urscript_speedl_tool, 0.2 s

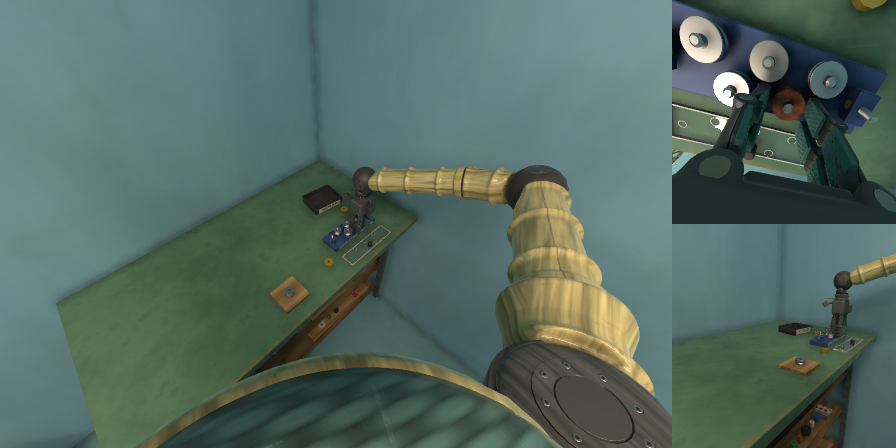R 98 798 743, -1 100 0, 71 0 70, 42. Base. Camera 844, 0 73 68, 100 0 0

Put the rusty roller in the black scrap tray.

speedl(in_tool([-0.003, -0.001, -0.001, 0.00, 0.00, 0.00]), a=5)
rq_move(209)
set_base([0.000, 0.000, 0.00])
